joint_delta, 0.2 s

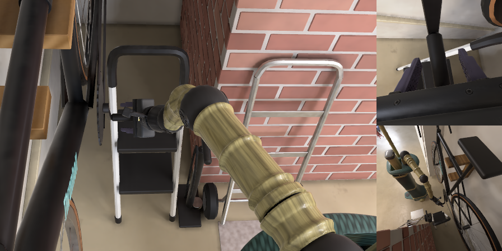R joints 66 95 -6 61 133 32 -23, 378 -619 857, 57 -48 -67, 1 -80 59, 64. Torso joints 937. Camera 354 170 2014, -12 -54 -83, -99 7 10

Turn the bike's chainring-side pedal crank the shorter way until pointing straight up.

R501510502481492492509500
